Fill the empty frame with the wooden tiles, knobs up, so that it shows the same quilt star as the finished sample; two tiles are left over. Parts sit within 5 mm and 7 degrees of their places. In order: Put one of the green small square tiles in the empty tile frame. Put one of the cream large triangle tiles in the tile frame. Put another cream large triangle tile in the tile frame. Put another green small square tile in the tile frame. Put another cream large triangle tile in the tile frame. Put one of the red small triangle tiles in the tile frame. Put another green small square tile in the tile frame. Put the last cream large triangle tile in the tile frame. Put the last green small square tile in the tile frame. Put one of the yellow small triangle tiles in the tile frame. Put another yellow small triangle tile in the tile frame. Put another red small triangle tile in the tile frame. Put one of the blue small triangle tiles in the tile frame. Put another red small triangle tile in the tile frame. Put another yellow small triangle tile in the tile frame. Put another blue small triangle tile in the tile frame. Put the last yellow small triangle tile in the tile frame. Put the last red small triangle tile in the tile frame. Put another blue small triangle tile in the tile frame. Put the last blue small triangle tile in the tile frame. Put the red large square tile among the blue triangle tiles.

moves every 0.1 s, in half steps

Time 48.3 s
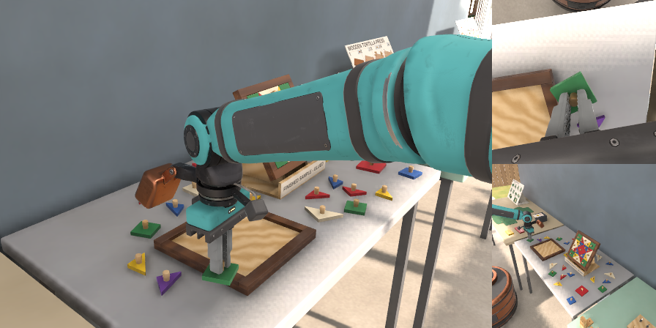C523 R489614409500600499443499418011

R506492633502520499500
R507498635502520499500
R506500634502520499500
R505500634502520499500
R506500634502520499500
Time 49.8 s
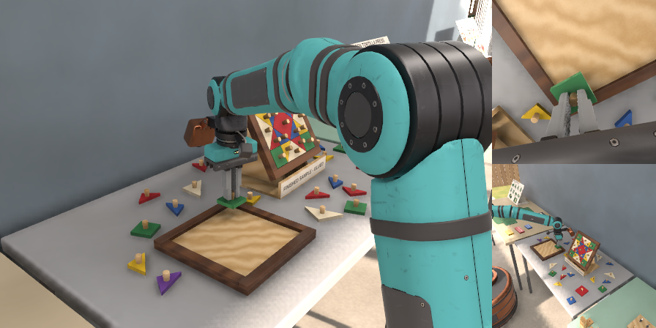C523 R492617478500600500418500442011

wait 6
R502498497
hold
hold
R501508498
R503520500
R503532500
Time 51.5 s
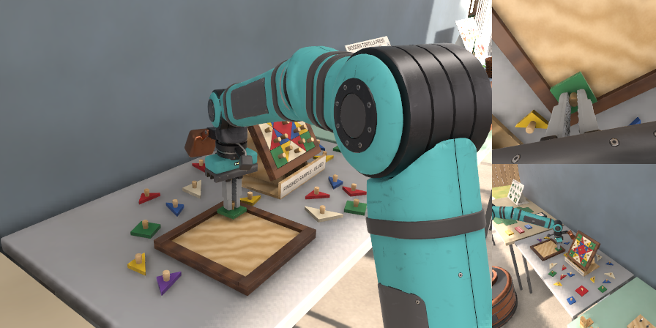C523 R492624478500600500418500442011

hold
R501504498
hold
hold
hold
R501498498500498500511
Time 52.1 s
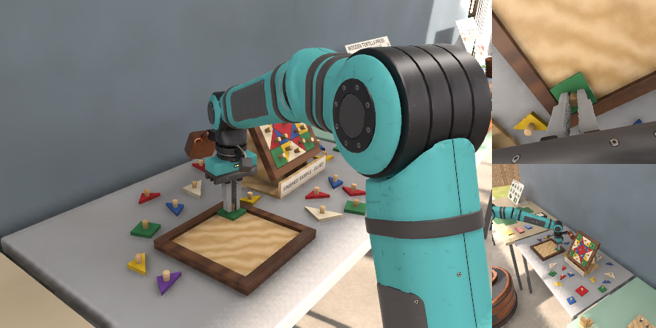C523 R492625478500600500418500442011

hold
hold
hold
R501488498
R501468498
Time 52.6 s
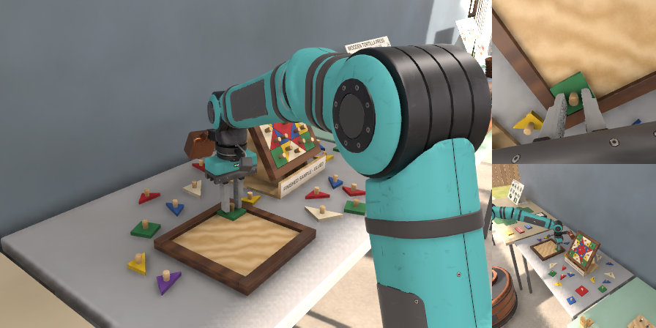C523 R492624478500600500419500442022

R499452502500502500512
R495448506500506500500
R489456519500512500500
R480464532500520500500
R469472546500530500500
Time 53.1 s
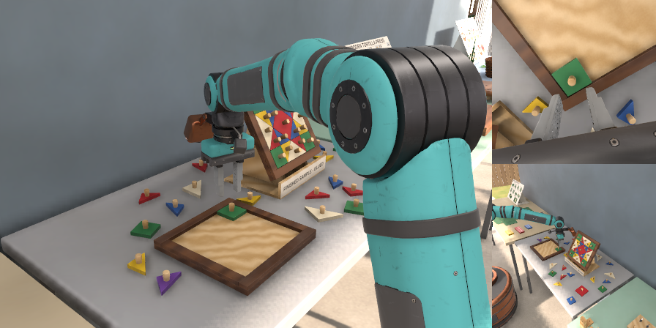C523 R489615482500600500415500448034

R460480560500538500500
R453486570500542500500
R449492575500544500500
R448498576502546501500
R446506574502548501500
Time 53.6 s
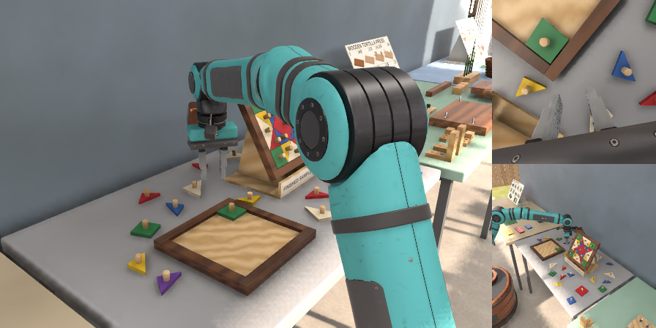C523 R479613497500600500403500477034

R448514575502546501500
R448524575500546500500
R452530570500542500500
R456534561500538500500
R466532548502530500500
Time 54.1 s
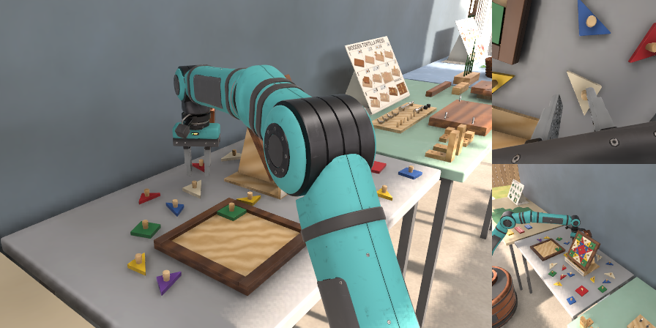C523 R469619511500600499400500508034

R476526535502522500500
R488516521502514500500
hold
hold
hold
R500512498
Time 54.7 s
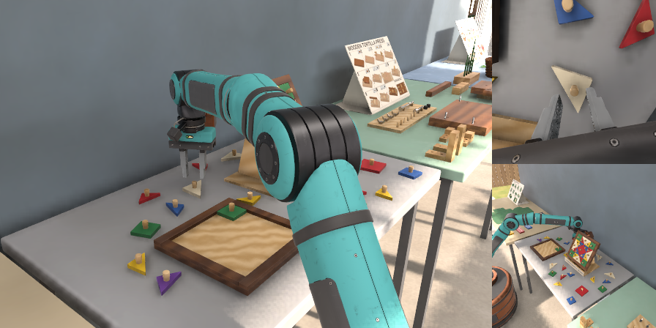C523 R466621515500600500401500516034

R500522500
R500532500
R502532500
R502526498
R502518498
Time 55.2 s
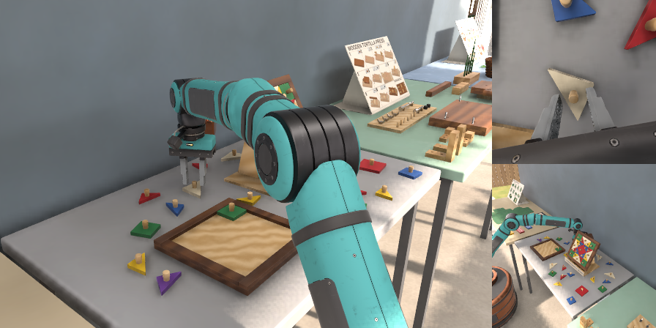C523 R466627515500600500401500516034

hold
hold
hold
R502498498500500500466
hold
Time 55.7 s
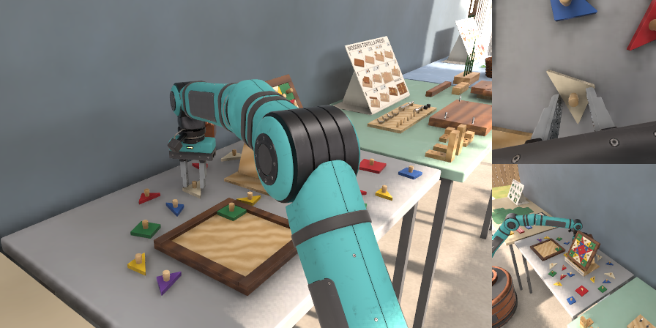C523 R466628515500600500401500516024

hold
hold
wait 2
R502492500
R502480500
R501462494
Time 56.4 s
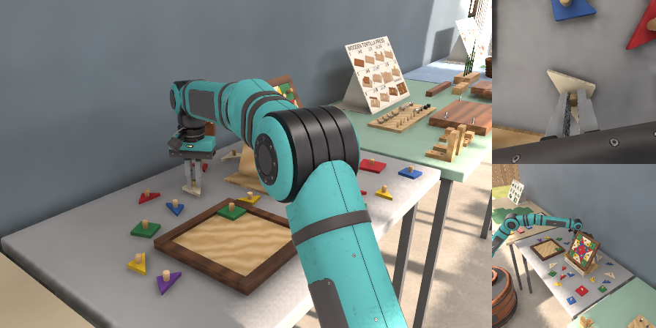C523 R466627515501600500401501516011

R501444482
R502434461500502500500
R504436435500506500500
R507446408500510500500
R512462382500512500500
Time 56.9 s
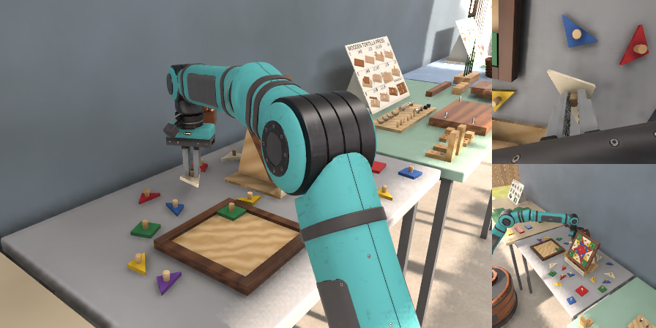C523 R467616504501600500402500519011

R520474366500514500500
R528486359500518500500
R542492361500524500500
R557496366500528500500
R571496373500532500500
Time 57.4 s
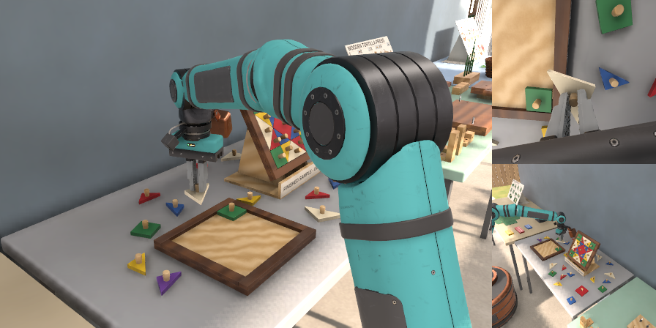C523 R474613477500600501406500534011

R584498381500536500500
R593498388498538501500
R602502392498540501500
R607504398498542501500
R609508402499542498500
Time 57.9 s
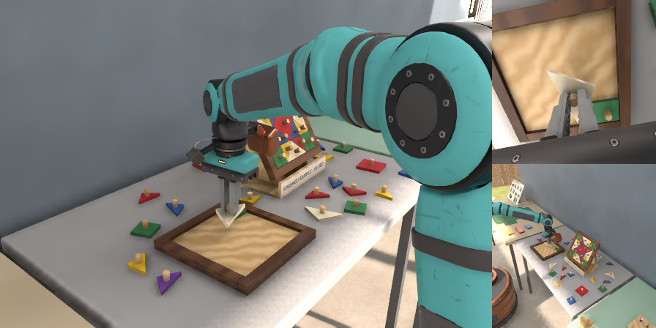C523 R494614454499600500420499560011

R603510409499540498500
R593512421499536498500
R576512438499528499500
R555510456500520500500
R533506473501512499500
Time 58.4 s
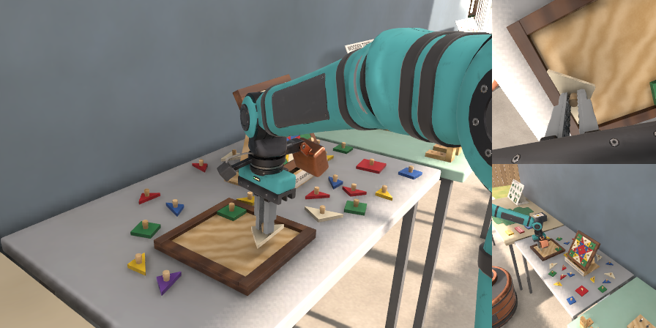C523 R510616440500600500435500576011

R518504486
hold
hold
hold
R501508498
R501520498
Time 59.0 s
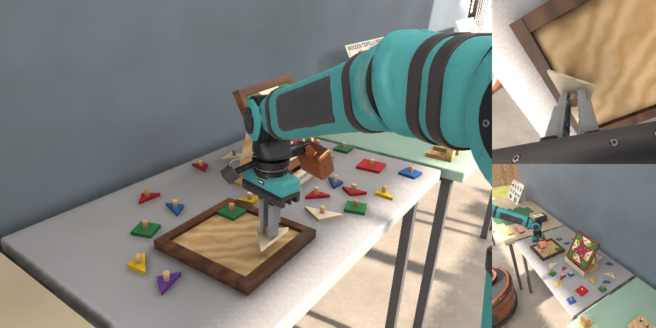C523 R511617439500600500436500577011

R501532498
R501536498
R503532497
R504522498
R505516497
